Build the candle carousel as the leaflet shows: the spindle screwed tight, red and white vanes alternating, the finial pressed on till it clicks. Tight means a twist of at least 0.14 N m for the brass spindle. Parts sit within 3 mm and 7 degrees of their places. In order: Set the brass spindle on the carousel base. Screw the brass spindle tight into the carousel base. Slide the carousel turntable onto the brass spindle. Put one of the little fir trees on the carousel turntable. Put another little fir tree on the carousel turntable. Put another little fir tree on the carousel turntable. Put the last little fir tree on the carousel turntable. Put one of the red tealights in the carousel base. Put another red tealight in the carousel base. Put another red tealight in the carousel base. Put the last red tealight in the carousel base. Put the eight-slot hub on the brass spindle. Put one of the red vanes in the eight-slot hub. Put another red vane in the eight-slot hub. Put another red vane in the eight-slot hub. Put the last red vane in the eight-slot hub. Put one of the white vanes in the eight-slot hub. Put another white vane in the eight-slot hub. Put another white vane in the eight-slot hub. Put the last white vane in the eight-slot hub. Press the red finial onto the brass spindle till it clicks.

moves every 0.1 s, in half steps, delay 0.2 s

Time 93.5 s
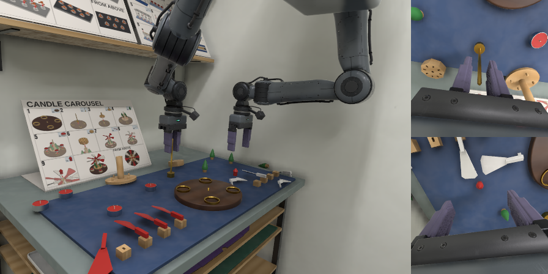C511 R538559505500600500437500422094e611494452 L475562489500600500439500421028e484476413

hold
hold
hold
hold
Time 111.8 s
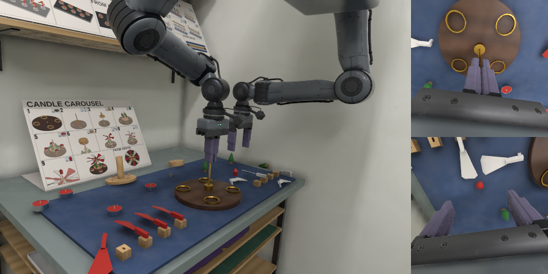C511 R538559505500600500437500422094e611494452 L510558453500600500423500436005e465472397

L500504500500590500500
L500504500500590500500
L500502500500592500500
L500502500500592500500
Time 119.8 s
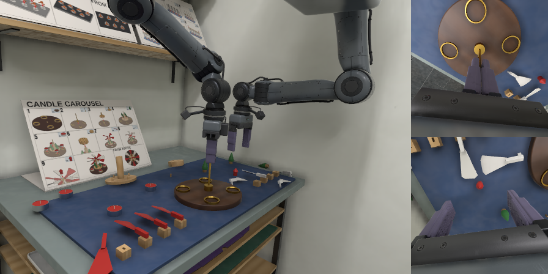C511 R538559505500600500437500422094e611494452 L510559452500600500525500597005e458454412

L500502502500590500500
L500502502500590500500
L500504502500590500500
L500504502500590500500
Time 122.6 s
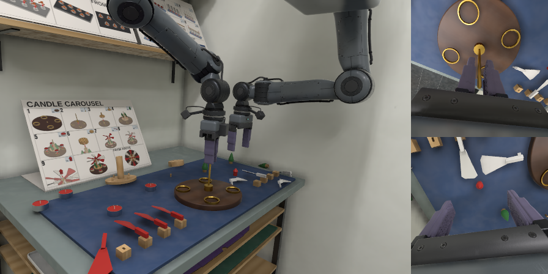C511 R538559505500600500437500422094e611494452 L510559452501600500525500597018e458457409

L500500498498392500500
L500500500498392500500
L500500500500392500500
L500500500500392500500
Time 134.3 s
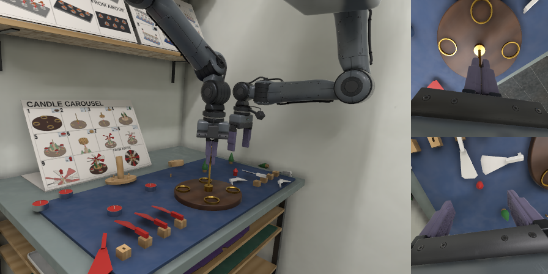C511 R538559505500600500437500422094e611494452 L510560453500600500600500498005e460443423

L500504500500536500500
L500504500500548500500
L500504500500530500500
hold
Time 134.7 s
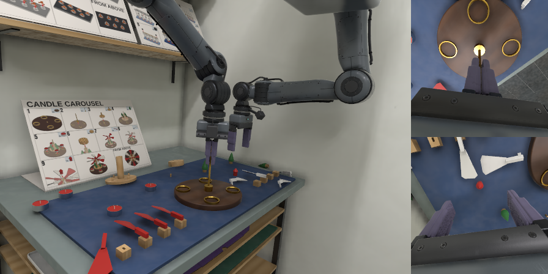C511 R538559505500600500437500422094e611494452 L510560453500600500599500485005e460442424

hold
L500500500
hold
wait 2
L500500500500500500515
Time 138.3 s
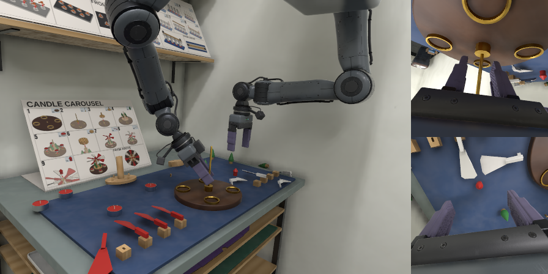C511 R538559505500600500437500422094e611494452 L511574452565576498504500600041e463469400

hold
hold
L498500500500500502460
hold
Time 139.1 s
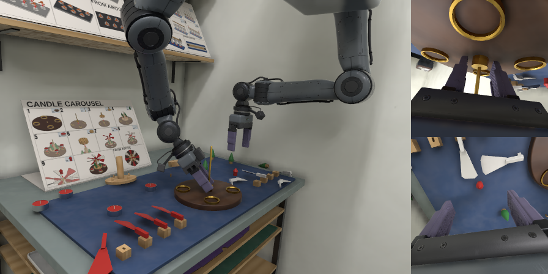C511 R538559505500600500437500422094e611494452 L511579452564577496507500600041e468471404

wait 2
L500504500
L500506500
L500508500500508500500
L500508498500514500500
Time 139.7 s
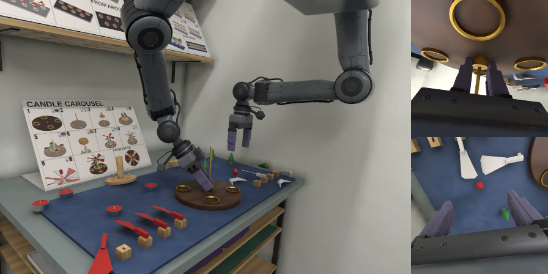C511 R538559505500600500437500422094e611494452 L511579452564577496507500600027e468471405

L500508498500516502500
L500508498501518502500
L500508498501518502500
L500508498500518502500
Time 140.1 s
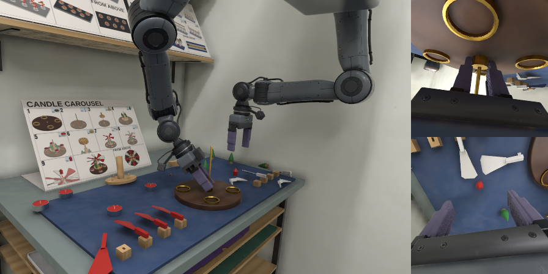C511 R538559505500600500437500422094e611494452 L511579452564576490515500599027e471470409

L500508498500518502500
L500508498501518502500
L500508498501518502500
L500508498501518502500
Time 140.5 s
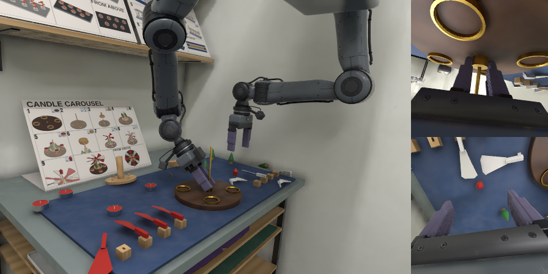C511 R538559505500600500437500422094e611494452 L511579452563576482527500596027e477468417

L500508498501518502500
L500508500501516502500
L500508500501512502500
hold
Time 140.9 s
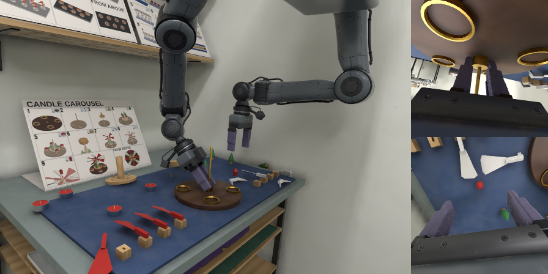C511 R538559505500600500437500422094e611494452 L511579452560576475539500592027e483468422

hold
L500500500500500500500
hold
hold
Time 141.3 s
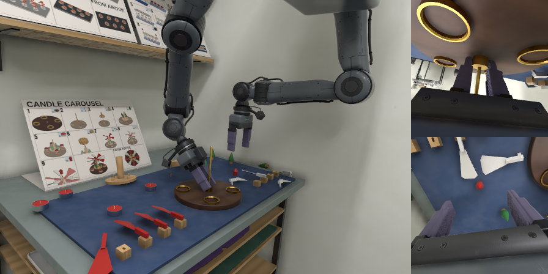C511 R538559505500600500437500422094e611494452 L511579452559576472543500590027e486467424

hold
L500500500500500500515
hold
hold
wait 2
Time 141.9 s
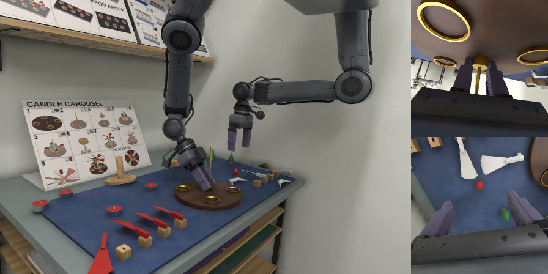C511 R538559505500600500437500422094e611494452 L511579452559576472543500590027e486467424

hold
hold
hold
L486486507502502500500
L472470514
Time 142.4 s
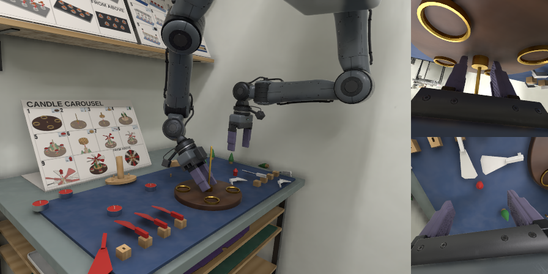C511 R538559505500600500437500422094e611494452 L511579452559576472543500590042e486467424

L464456514
L464452514503502503503
L434462517511508513500
L400474523521516526500
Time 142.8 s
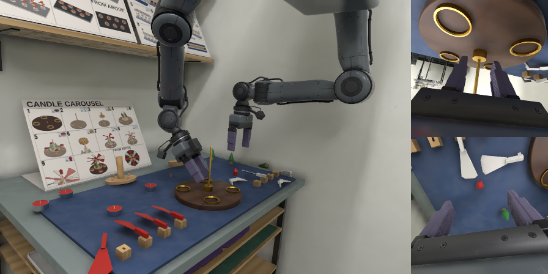C511 R538559505500600500437500422094e611494452 L505572455558577472544500590042e480464424

L382482527527520531500
L378486528529520532500
L378486528529520532500
L378486530529522532500
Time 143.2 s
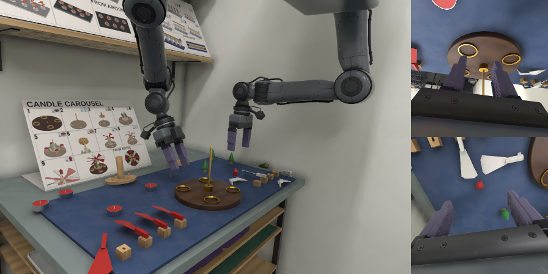C511 R538559505500600500437500422094e611494452 L483566460538590481555494583045e464454420

L378484530529522534500
L378484530529520534500
L379484531529520532500
L386488528526518529500
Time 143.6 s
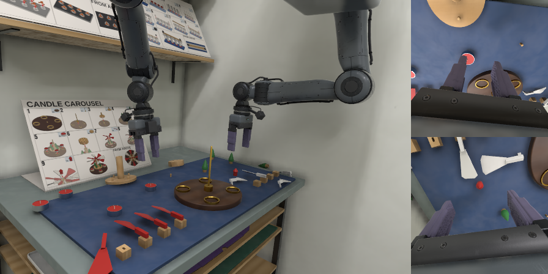C511 R538559505500600500437500422094e611494452 L456563467513599498570492571045e454445414

L414502523519514523500
L445514516515510516500
L478512507
L494504501
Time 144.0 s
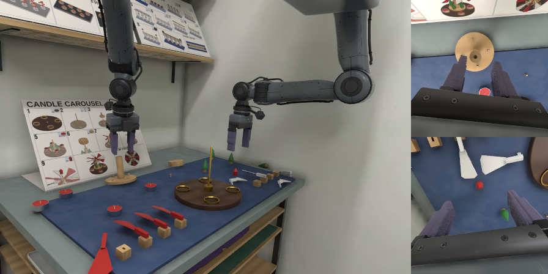C511 R538559505500600500437500422094e611494452 L434562473494599515579495561045e449442409

hold
hold
hold
hold
L502524499
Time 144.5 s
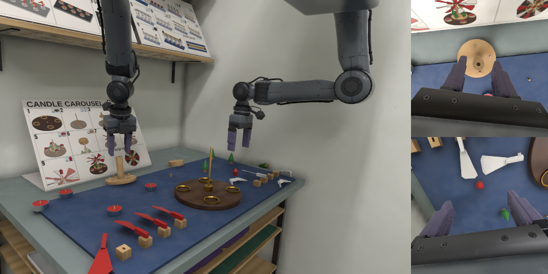C511 R538559505500600500437500422094e611494452 L432563474493598517580495560045e449443408

L502546499
L504548499
L500534500
L498516500
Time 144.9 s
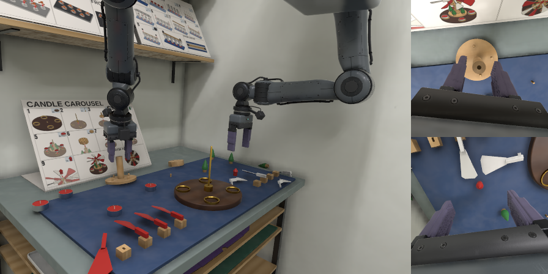C511 R538559505500600500437500422094e611494452 L432569473493598517580495560045e452447410

hold
hold
L500500500500500502460
L500500500500500502460
L500500500500500500460
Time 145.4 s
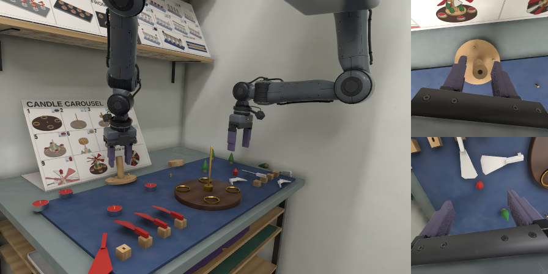C511 R538559505500600500437500422094e611494452 L432572473493598517580495560045e455451411

hold
L500500500500500500463
hold
hold
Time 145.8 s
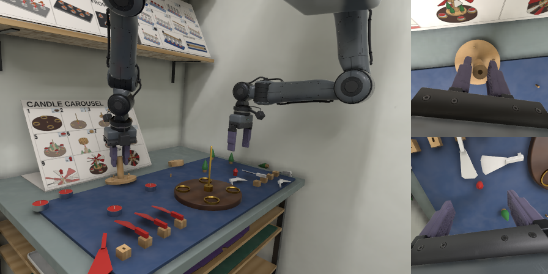C511 R538559505500600500437500422094e611494452 L432572473492598517580496560023e455451411

hold
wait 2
L502484499
L507466498
L530452493502502500500
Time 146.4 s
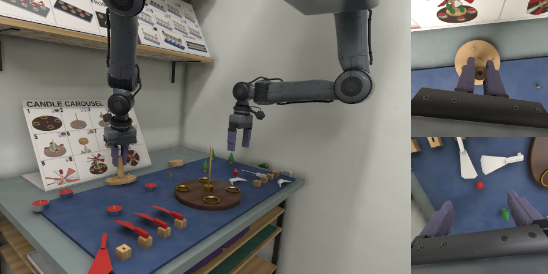C511 R538559505500600500437500422094e611494452 L432572473492598517580496560020e455451411

L561446484503502503500
L586442477503504503500
L596440478503506503500
L600442477503506505500
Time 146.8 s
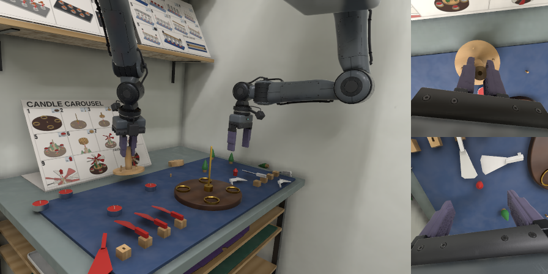C511 R538559505500600500437500422094e611494452 L442561470491598519581496559020e447442404

L602442477503504503500
L603442475503504503500
L601442475503504505500
L603444475503506505500
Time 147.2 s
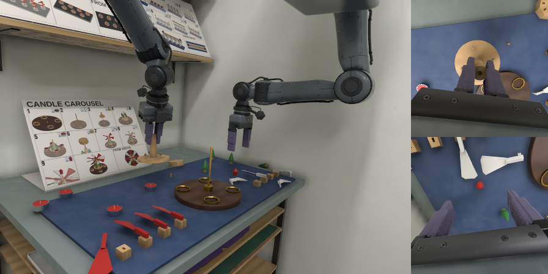C511 R538559505500600500437500422094e611494452 L464548465488597523583497555020e441435398

L602442477503506503500
L600442477503504503500
L598444476503504505500
L600452477503504505500e541490584
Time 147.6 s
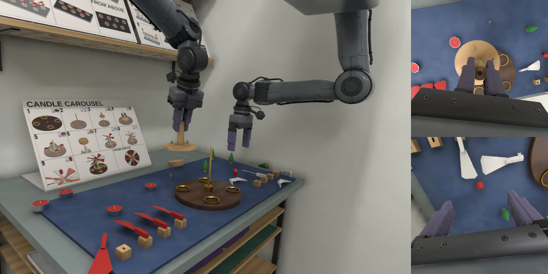C511 R538559505500600500437500422094e611494452 L487534459486595526585498552020e441433401

L593468479503504505500e556482600
L563502486e547498571
L530530493500502502500
L512526495
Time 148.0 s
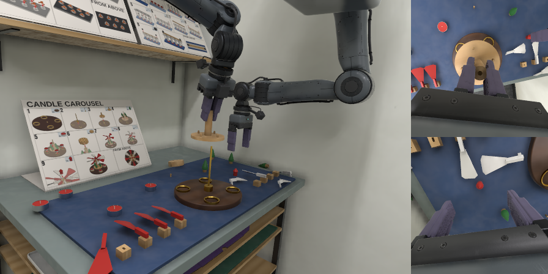C511 R538559505500600500437500422094e611494452 L507526454484594530587499549020e450431417

hold
hold
hold
L498502501
L498506501
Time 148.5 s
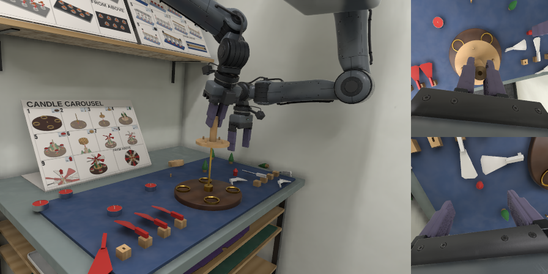C511 R538559505500600500437500422094e611494452 L509530453483594530587500549020e454434421

L498510501
L498510500
L498508500
L500508500
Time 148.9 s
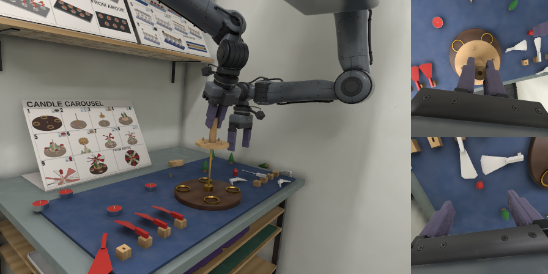C511 R538559505500600500437500422094e611494452 L509531454483594530587500549020e454435420

L502510500
L500510500
L500508500
L500508500
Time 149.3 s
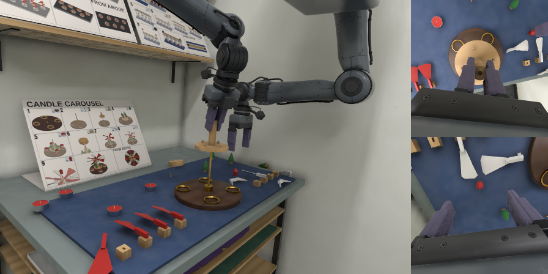C511 R538559505500600500437500422094e611494452 L509533454483594529587500549020e454436420

L500506500
hold
hold
L500518500
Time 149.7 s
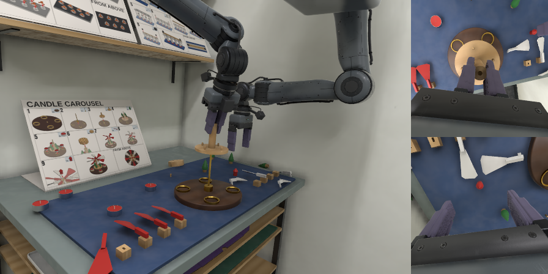C511 R538559505500600500437500422094e611494452 L509535454483594530587500549020e454437419

L500538500
L500556500
L500566500
L502570500
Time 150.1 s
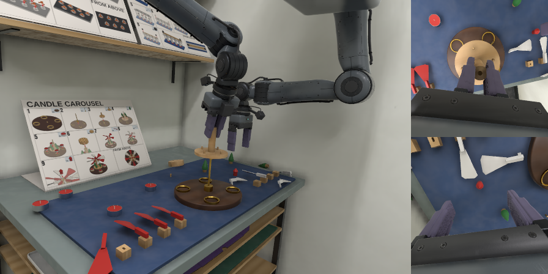C511 R538559505500600500437500422094e611494452 L509539454483594529587500549020e454439419

L502570500500500498500e508546475
L500564498e505552464
L500554498e506546466
L500538500e506532477
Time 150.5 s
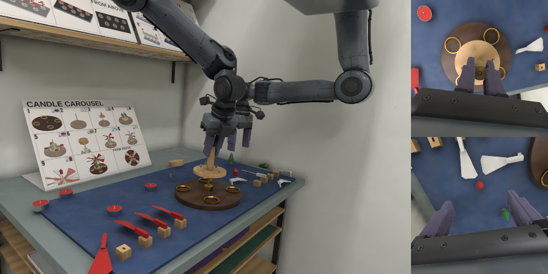C511 R538559505500600500437500422094e611494452 L509555454484594529587500549020e456448415

L500524500e506520485
L500510500
hold
hold
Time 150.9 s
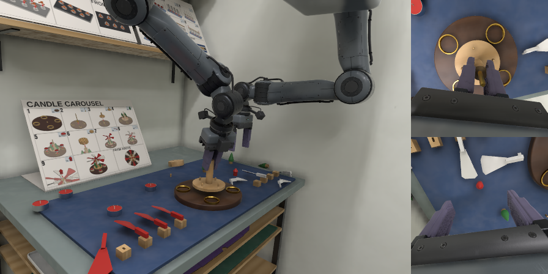C511 R538559505500600500437500422094e611494452 L509564454484594529587500549020e458456410

L500500500
hold
hold
hold
L500500500500500500516
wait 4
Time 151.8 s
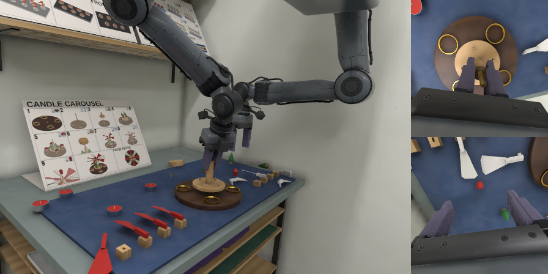C511 R538559505500600500437500422094e611494452 L509564454484594529587500549020e457456409

hold
hold
hold
R497498528503508503460 L500478500
R496500561509520506460 L500456500
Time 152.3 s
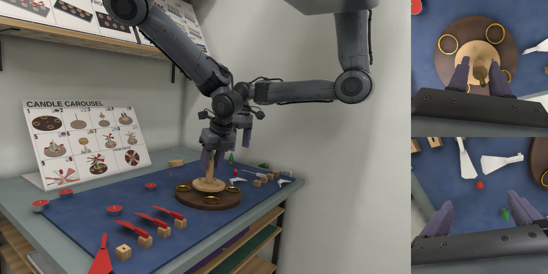C511 R538559505500600500437500422094e611494452 L509564454484594529587500549036e457456409

R494518593514530512460 L498444501
R495536614518536512500 L500438500
R493542622518540512461 L500434500
R493540622517540514500 L495438497498496500519
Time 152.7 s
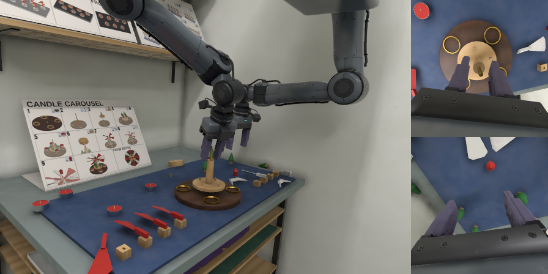C511 R537561520495600508425501434074e608495455 L509554454484594530587499549036e455454408

R495532598516530512500 L465460475497480495500
R498524567513522507500 L431488453494460490500
R498514533507512504500 L410518437493450488500e455486413
L407538434493446486500e460488402
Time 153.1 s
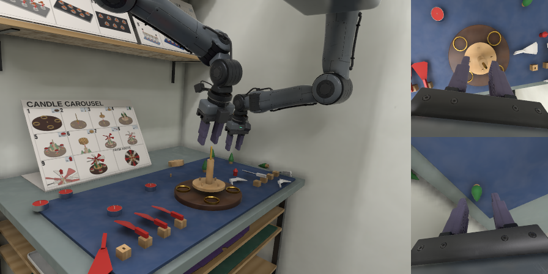C511 R536569544490597521410500456042e600496465 L504543450484595526581498558036e451450405

L405544432494444484500e470490396
L407544432494446484500e477490400
L405544434493446486500e485490410
L407544434493446486500e493492420
